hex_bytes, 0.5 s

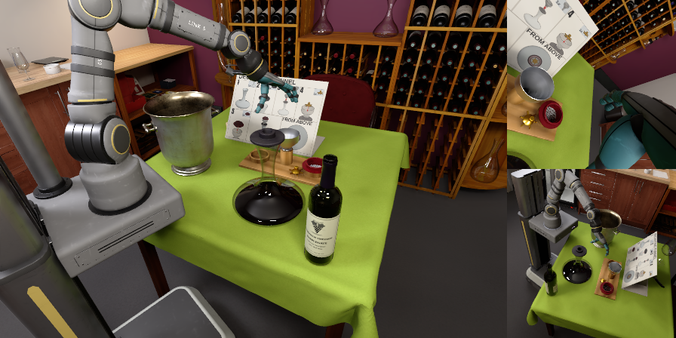R 55 320 807, 13 97 -19, 84 -1 54, 81, tips 12 -27 93, 18 106 93, 3 107 94. Base. Camera 611, -2 55 83, 100 4 0

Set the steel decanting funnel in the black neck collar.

B72BAC9707B49D06B0000800800800800800800800800800800800800
